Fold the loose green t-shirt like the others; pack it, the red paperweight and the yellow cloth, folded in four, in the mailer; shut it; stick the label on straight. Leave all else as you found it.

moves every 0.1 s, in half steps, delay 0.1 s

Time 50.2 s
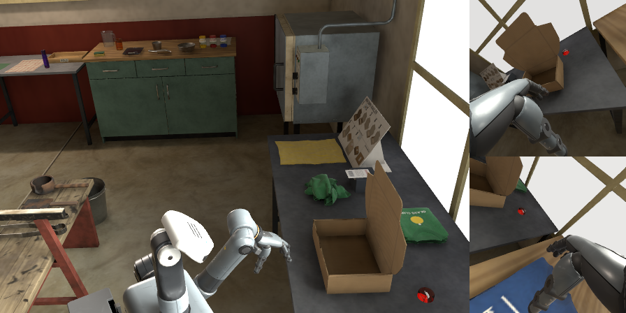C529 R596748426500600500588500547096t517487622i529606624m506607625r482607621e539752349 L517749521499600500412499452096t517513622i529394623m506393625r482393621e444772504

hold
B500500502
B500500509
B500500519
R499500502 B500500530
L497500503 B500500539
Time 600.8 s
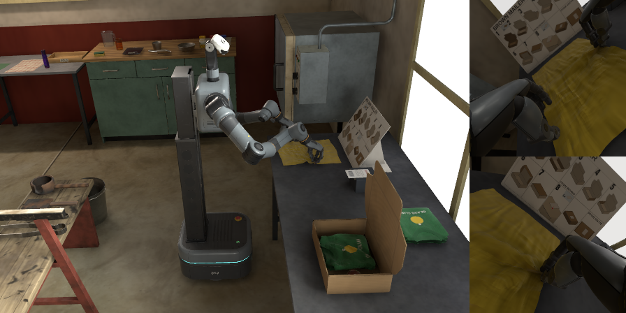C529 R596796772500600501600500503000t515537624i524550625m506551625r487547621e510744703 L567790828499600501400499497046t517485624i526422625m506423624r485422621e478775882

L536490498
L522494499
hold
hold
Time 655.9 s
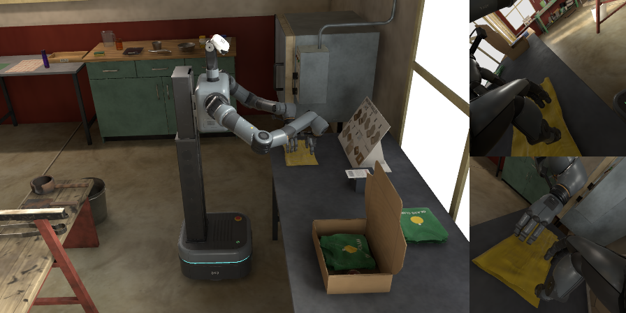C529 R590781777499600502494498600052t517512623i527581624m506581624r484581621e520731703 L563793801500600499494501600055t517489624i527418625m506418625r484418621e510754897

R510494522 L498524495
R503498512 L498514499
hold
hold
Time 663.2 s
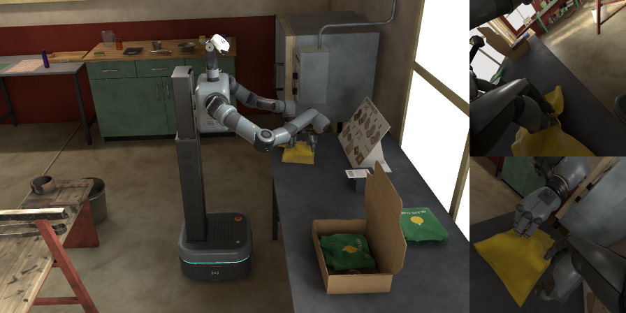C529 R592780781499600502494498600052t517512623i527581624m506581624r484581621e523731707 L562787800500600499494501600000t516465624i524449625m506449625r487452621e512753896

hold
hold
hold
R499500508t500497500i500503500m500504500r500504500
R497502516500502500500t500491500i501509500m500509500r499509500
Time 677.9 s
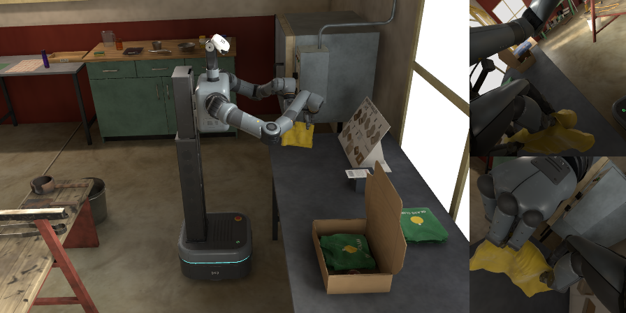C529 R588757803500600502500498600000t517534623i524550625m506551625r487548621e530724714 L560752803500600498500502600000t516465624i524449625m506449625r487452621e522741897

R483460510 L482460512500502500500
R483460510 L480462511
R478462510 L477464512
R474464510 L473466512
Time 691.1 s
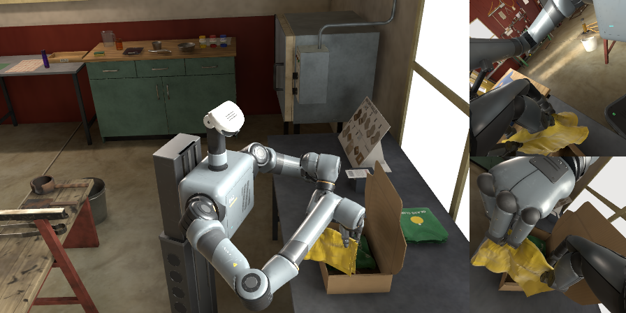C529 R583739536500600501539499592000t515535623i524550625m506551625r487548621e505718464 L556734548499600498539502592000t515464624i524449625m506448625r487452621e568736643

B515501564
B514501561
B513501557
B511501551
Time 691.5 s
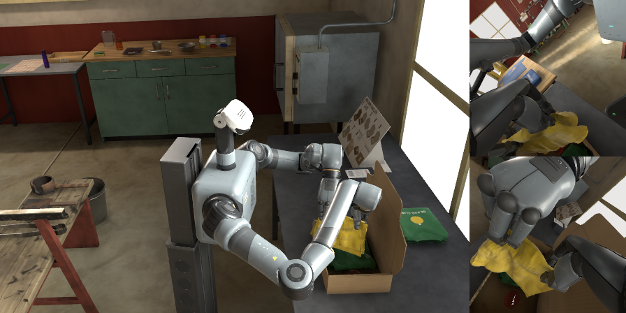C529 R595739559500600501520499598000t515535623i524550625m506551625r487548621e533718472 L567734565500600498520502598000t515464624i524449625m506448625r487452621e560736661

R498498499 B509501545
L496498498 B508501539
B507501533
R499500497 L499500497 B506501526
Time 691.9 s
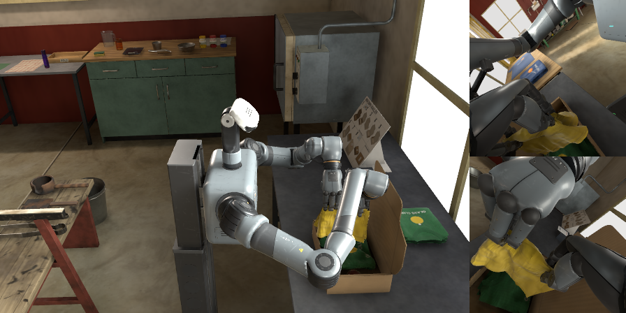C529 R601739577500600501505499600000t515535623i524550625m506551625r487548621e554718483 L573734579500600498505502600000t515465624i524449625m506448625r487452621e551735674

B504501519
B503501512
R499498497
hold
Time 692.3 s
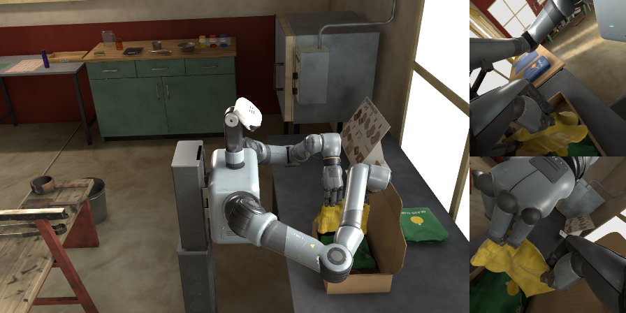C529 R603739583500600501500499600000t515535623i524550625m506551625r487548621e559718486 L574734583500600498500502600000t515465624i524449625m506448625r487452621e548736676

hold
hold
hold
B500500500
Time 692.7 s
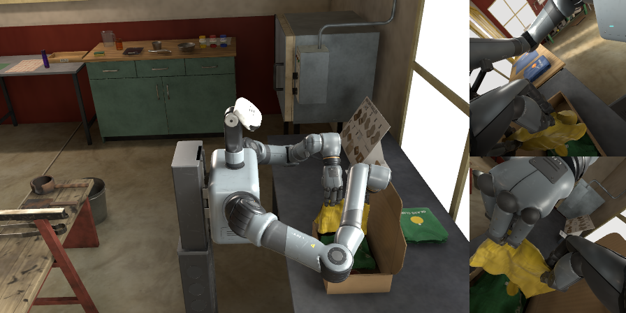C529 R603739583500600501500499600000t515535623i524550625m506551625r487548621e559718486 L574734583500600498500502600000t515465624i524449625m506448625r487452621e548736676

hold
hold
hold
hold
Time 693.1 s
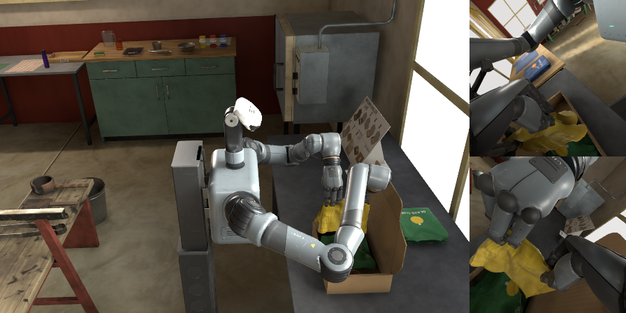C529 R603739583500600501500499600000t515535623i524550625m506551625r487548621e559718486 L574734583500600498500502600000t515465624i524449625m506448625r487452621e548736676

hold
hold
hold
hold
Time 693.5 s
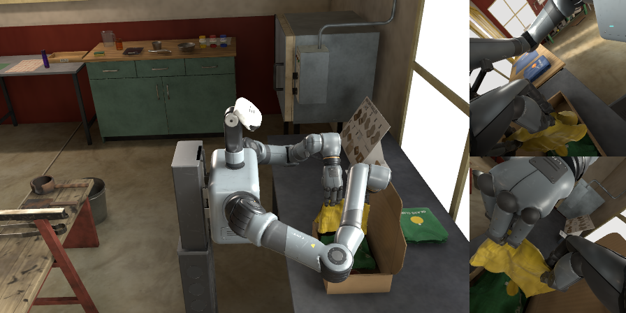C529 R603739583500600501500499600000t515535623i524550625m506551625r487548621e559718486 L574734583500600498500502600000t515465624i524449625m506448625r487452621e548736676

hold
hold
hold
hold
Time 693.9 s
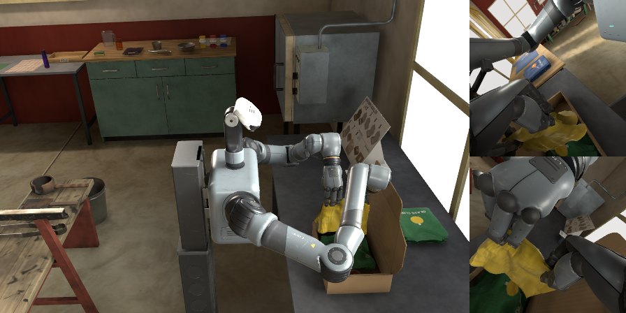C529 R603739583500600501500499600000t515535623i524550625m506551625r487548621e559718486 L574734583500600498500502600000t515465624i524449625m506448625r487452621e548736676

hold
hold
hold
R501502507 L501502507
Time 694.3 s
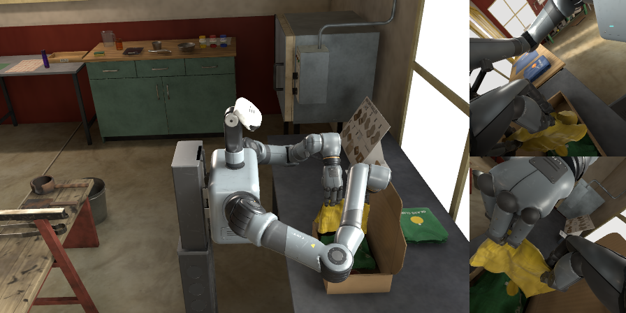C529 R603739583500600501500499600000t515535623i524550625m506551625r487548621e559718486 L574734583500600498500502600000t515465624i524449625m506448625r487452621e548736676

R504506515501500498500 L505506513501500498500
R507510523500500496500 L507510523502500496500
R509512530501500494500 L509512528500500496500
R511512534501500494500i498479490 L510512531501500494500
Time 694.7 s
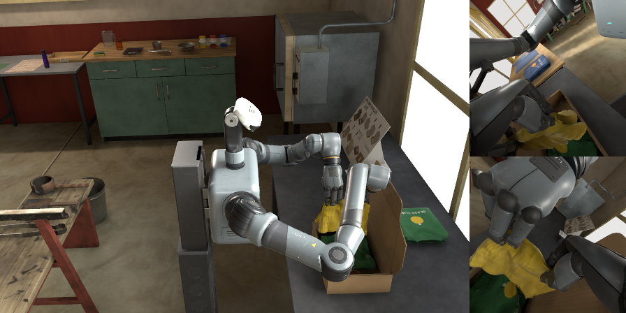C529 R604740586501600501500499600000t515535623i524550625m506551625r487548621e560719488 L575735586502600499500501600000t515465624i524449625m506448625r487452621e546736678

R511512534500500496500 L510512531
R510512533500500496500 L510512531502500496500
R510514533501500494500t506535484m500486494 L510514531502500495500
R510516531501502494500 L509516530502500495500
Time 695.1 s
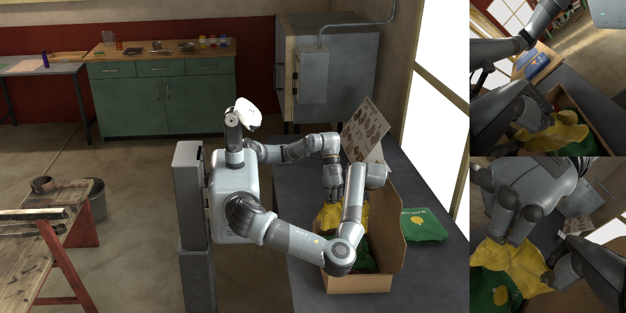C529 R607743594506600501500499600000t515535623i524549625m506551625r487548621e563720495 L578738594506600499500501600000t515465624i524449625m506448625r487452621e540737683

R507518529501502494500i498479490m500486493 L508518527502500495500
R506522527502500496500 L506524525
R505526522502500496500 L506526525502500496500
R504532519502500496500 L505530522502500496500
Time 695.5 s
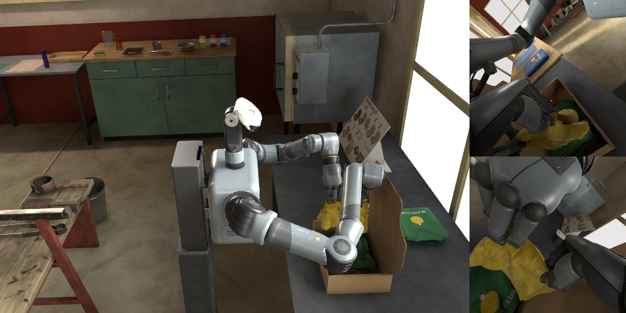C529 R608747599509600501501498600000t515534624i524549624m506551626r487548621e564721498 L580742599509600500500500600000t515464624i524449625m506448625r487452621e535738686

R503532517502500496500 L503530519
R502532516 L501532518501500498500
R502530516502500496500 L502530516502500496500
R502524514 L502524514
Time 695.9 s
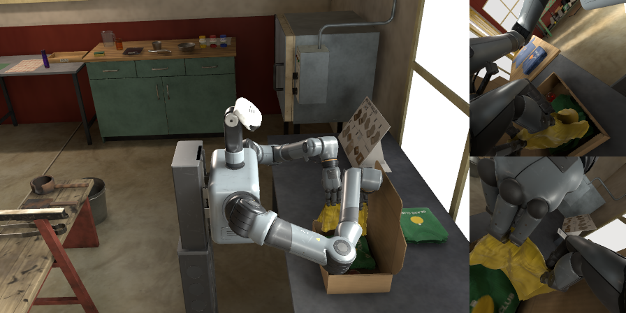C529 R609754603511599502500498600000t515534624i524549624m506551626r487548621e564724500 L581749603511599501500499600000t515464624i524449625m506448625r487452621e529740689

R500518509 L502518510
L500510504
R500502500
hold
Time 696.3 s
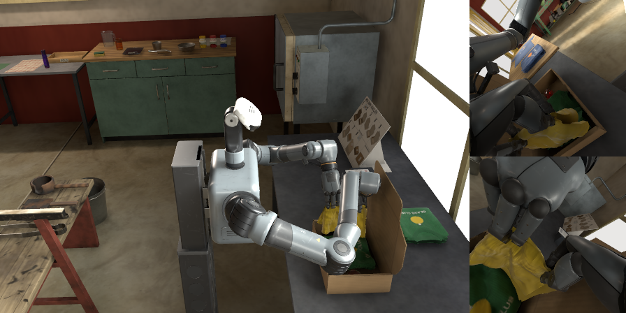C529 R609758605512599503500497600000t515534624i524549624m506551626r487548621e564726502 L581753606512599501501499600000t515464624i524449625m506448625r487452621e526741690

R500500500
hold
hold
hold
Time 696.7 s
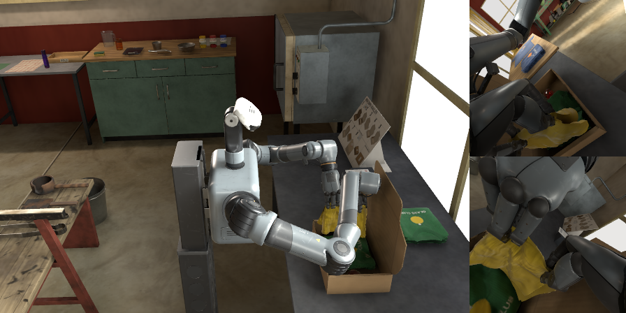C529 R609758605512599503500497600000t515534624i524549624m506551626r487548621e564726502 L581753606512599501501498600000t515464624i524449625m506448625r487452621e526741690

hold
hold
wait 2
R500504496502500501500 L500504496503500499500
R500508491504500500500 L500510491504500500500
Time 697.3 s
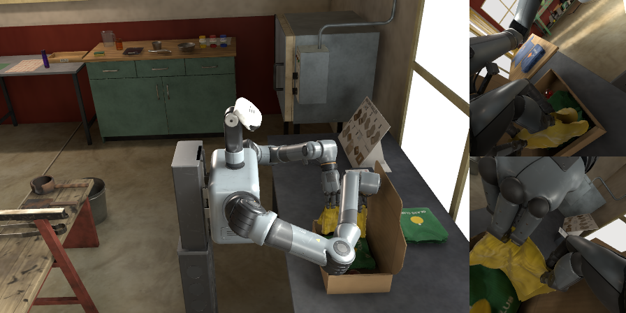C529 R609758605512599503500497600000t515534624i524549624m506551626r487548621e564727501 L581753605512599502501498600000t515464624i524449625m506448625r487452621e526741690

R499514487504500500500 L500516485506498501500
R499518482506498501500 L500520480507498499500
R500518480506498501500 L499522478507498499500
R500518480506500501500 L499520478507500499500
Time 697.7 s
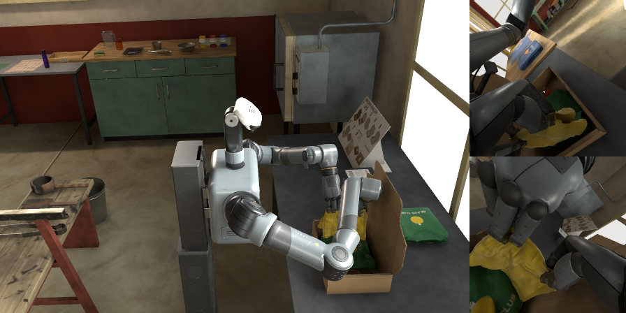C529 R609761602512599507499493600000t515534624i524549624m506551626r487548621e562729499 L581757602512599507500493600000t515464624i524449625m506448625r487452621e528741689

R500518480507500499500 L499518478509500500500
R499518478507500499500 L499518478509498500500
R500516476507498499500 L500518476507498499500
R500516476509498500500 L500518476507500499500
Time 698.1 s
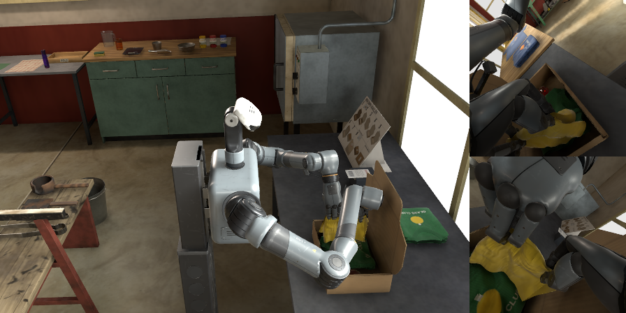C529 R609765598512598513499487599000t515534624i524549624m506551626r487548621e558733493 L581761597512598514499486599000t515464624i524449625m506448625r487452621e534742685

R499516478508500501500 L500518476507500499500
R499516478506500501500 L498518475507498499500
R501514478507498499500 L499518478508498501500
R501516478507498499500e483506479 L499518478508500501500
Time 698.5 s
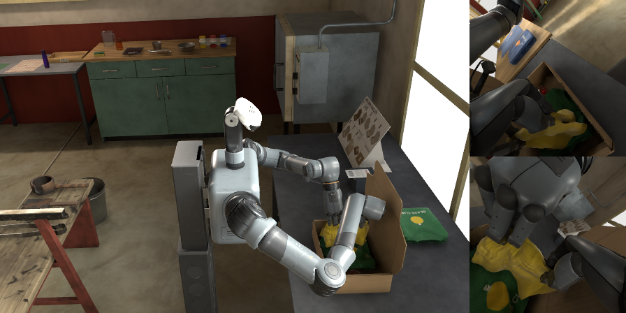C529 R609769593512597519498481598000t515534624i524549624m506551626r487548621e554736488 L581765592512597519498481598000t515464624i524449625m506448625r487452621e539743680

R501516478506500501500e483506479 L500518476507500499500
R499516478506500501500e482508481 L500518476505498498500
R498516479509500500500 L500518476507498499500
R501516478507498499500 L499520478506500501500
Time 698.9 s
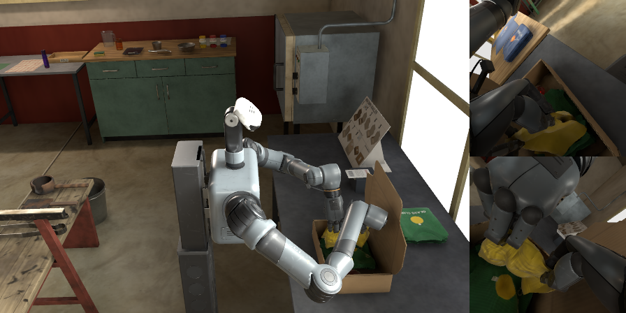C529 R609772589512596524498476597000t515534624i524549624m506551626r487548621e551737485 L581769588512596524497476597000t515464624i524449625m506448625r487452621e542744677

R501516478506498501500 L499520478506500501500
R500516480506500501500 L499520478507498499500
R500516480506500501500 L499520478507498499500
R500514480507500499500 L499520478504500500500
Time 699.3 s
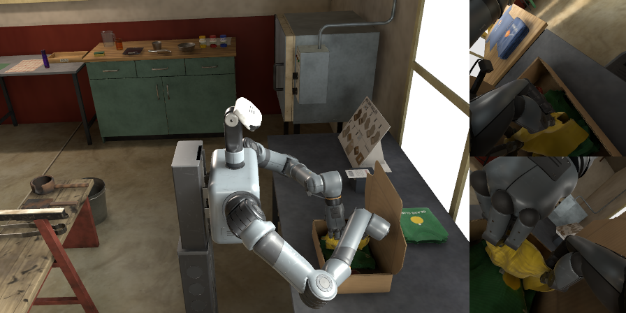C529 R609775585512595529497471596000t515534624i524549624m506551626r487548621e547739482 L581773583512595529497471596000t515464624i524449625m506448625r487452621e545745672

R501516478507500499500 L499520478506500501500
R498518479506498501500 L501518478507500499500
R500516480506498501500 L500518476507500499500
R500516480506500501500 L499520478506498501500
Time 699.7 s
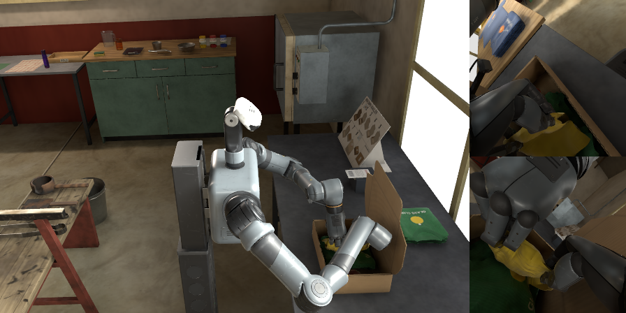C529 R609779581511593534496466594000t515534624i524549624m506551626r487548621e543742480 L581777578512593534497466594000t515464624i524449625m506448625r487452621e549746667

R499516478506500501500 L499520478506498501500
R499516478507498499500 L499520478507500499500
R501516478507498499500 L500518476507500499500
R500516480507500499500 L500518476507500499500
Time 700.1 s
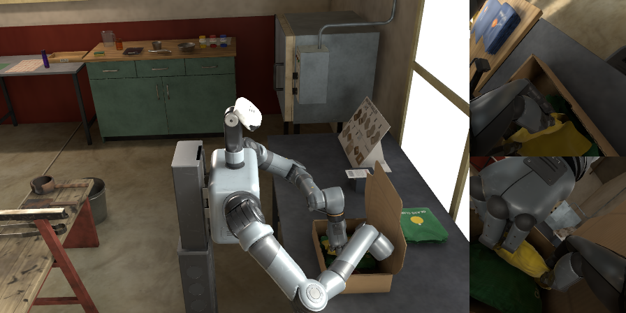C529 R609782576511591539495461592000t515534624i524548624m506551626r487548621e540744478 L581782573512591539496461592000t515464624i524449625m506448625r487452621e551747661

R498514484506500501500 L499516482
R501510487 L499512488503498499500
R501504494
L501500498
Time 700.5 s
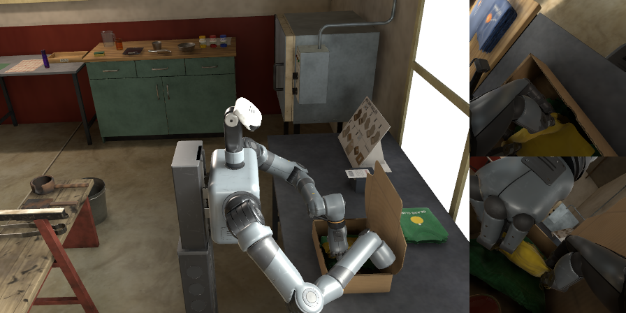C529 R609785573511590542496458591000t515534624i524548624m506551626r487548621e537746477 L581785570512590542495458591000t515464624i524449625m506448625r487452621e553747656

hold
hold
R500500500 L500502500502500501500
R500502500t504525490i499490495m500494495r500505500 L498502499t504474489i499512494m500505496r500495501
R501504498t502505498i501507500m500509498r499513500 L499504497t502495497i501495499m500491499r499490500
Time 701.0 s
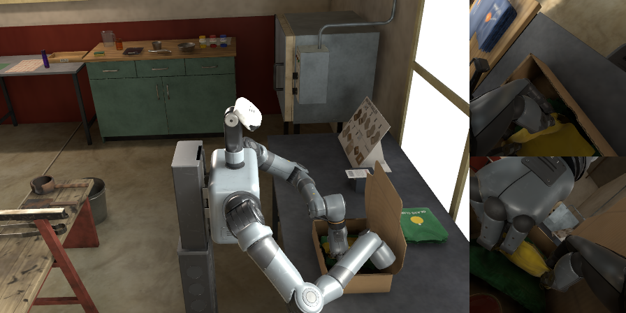C529 R609785573511590542496458591000t515534624i524549624m506551626r487549621e537746477 L581785570511590543495457590000t515464624i524449625m506448625r487451621e554747655

R500504496t502491500i502520500m500515499r498521500 L500504496t501510500i501485501m500486500r498482500
R500504496t502486500i502519500m500513499 L500506496t502515500i502483500m500487499r499486500
R500504496t501486501i502517500m500513500r499510500 Lt501516501i501485499m500489500r499492499
R499504497t500494500i501506500m500507500 L499504497499502502500t500506500i501494499m500494500r499494500
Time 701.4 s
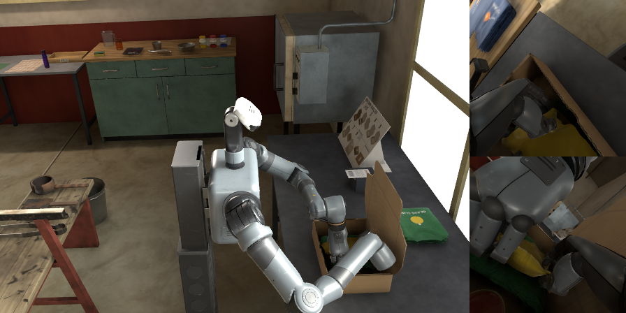C529 R609786572511590542496458591024t517526623i525568625m506565624r486568621e537746477 L581786569511590543495457590023t517473623i525433625m506434624r486435621e554747655

hold
Ri500499500 L501502498500500500500i500501500
Lt500499500
hold
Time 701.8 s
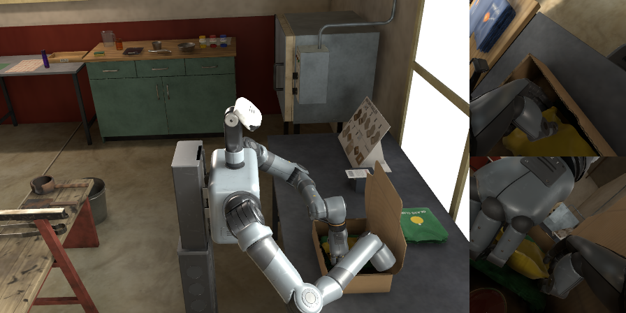C529 R609786572511590542496458591032t517522623i526571625m506571624r485570621e536747477 L581786569511590543496458590030t517476623i526430625m506430625r485430621e554748654

hold
R500500500
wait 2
R500498491 L499496493
R499496482e497492488 L498494486
R499490473e492488483 L497490477
R499484469e490488483 L499484473498500499500
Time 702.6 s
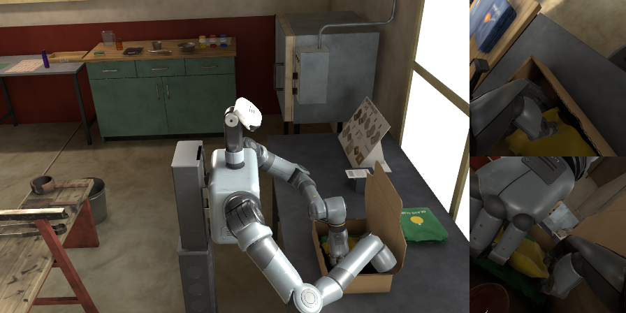C529 R609786570511590542496458591032t517522623i526571625m506571624r485570621e536746476 L580786567511590543496458590030t517476623i526430625m506430625r485430621e554748653

R498478471496500498500e493482482 L498476475492500499500
R495472476492500499500 L497470483487502501500
R496466481489500500500 L497466492485502500500
R495464482488500501500 L498464499485502500500
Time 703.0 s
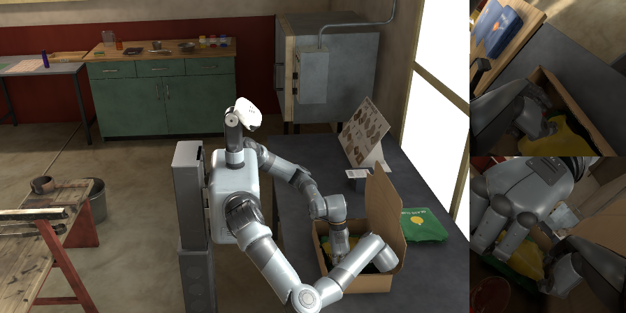C529 R609780563512592538496463593032t517522623i526571625m506571624r485570621e534741471 L580779562512593535496465594030t517476623i526430625m506430625r485430621e555747651

R494466484490502502500 L496464509485500500500
R494468484491504500500 L495466517484498502500
R493472486491504500500 L495468526486498502500
R491474490491502500500 L496468529487498501500
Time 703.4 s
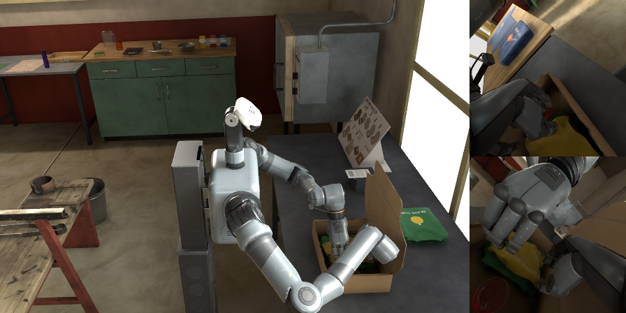C529 R608774559512594532498468595032t517522623i526571625m506571624r485570621e534736468 L579773564511596526496475597030t517476623i526430625m506430625r485430621e553748655

R492476488491502500500 L496470529487496501500
R490478487491502500500 L495472531488496501500
R490478487491502500500 L495474531488498501500
R490480487493504501500 L494476532488498501500
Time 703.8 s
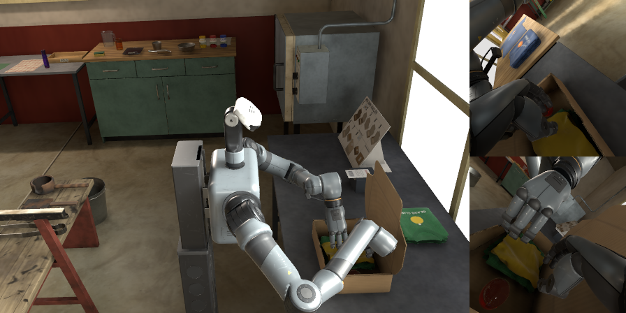C529 R606769556513596525499475597032t517522623i526571625m506571624r485570621e533732465 L578767570510598516494484599030t517476623i526430625m506430625r485430621e549748663

R490482489493504501500 L495478535488496501500e468510532
R490486489493506501500 L496482538488496501500
R489488491495506502500 L498486539491496500500
R489490491495508502500 L498490539493494501500
